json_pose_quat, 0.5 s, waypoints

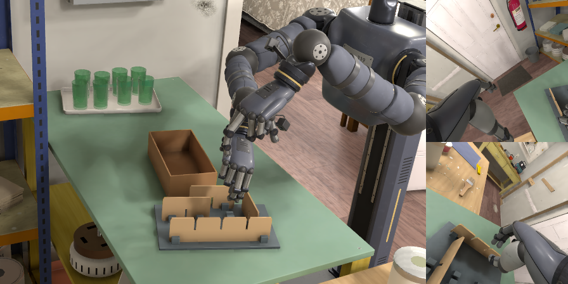R 627 196 930, 24 -3 -97, 42 91 7, 21, tips 15 28 124, 24 64 126, 6 64 126, -10 40 66, -21 39 60. L 706 342 1153, -1 0 -100, -100 0 1, 96, tips 15 12 123, 23 -106 124, 6 -106 125, -10 -40 67, -22 -39 60. Base. Camera 1432 1296 1771, -49 -74 -46, -85 51 9
{"right": {"position": [0.627, 0.196, 0.930], "rotation": [0.119, 0.216, 0.969, 0.009], "gripper": 0.021, "thumb": [0.015, 0.028, 0.124], "index": [0.024, 0.064, 0.126], "middle": [0.006, 0.064, 0.126], "ring": [-0.010, 0.040, 0.066], "little": [-0.021, 0.039, 0.060]}, "left": {"position": [0.706, 0.342, 1.153], "rotation": [0.004, 0.707, -0.707, -0.001], "gripper": 0.096, "thumb": [0.015, 0.012, 0.123], "index": [0.023, -0.106, 0.124], "middle": [0.006, -0.106, 0.125], "ring": [-0.010, -0.040, 0.067], "little": [-0.022, -0.039, 0.060]}, "base": [0.000, 0.000, 0.000]}

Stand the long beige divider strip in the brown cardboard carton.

{"right": {"position": [0.638, 0.223, 0.902], "rotation": [0.129, 0.186, 0.974, 0.017], "gripper": 0.018, "thumb": [0.015, 0.030, 0.125], "index": [0.023, 0.062, 0.125], "middle": [0.006, 0.063, 0.125], "little": [-0.021, 0.039, 0.061]}, "left": {"position": [0.707, 0.344, 1.155], "rotation": [-0.002, 0.707, -0.707, 0.001], "ring": [-0.010, -0.040, 0.066], "little": [-0.021, -0.039, 0.060]}, "base": [0.000, 0.000, 0.001]}
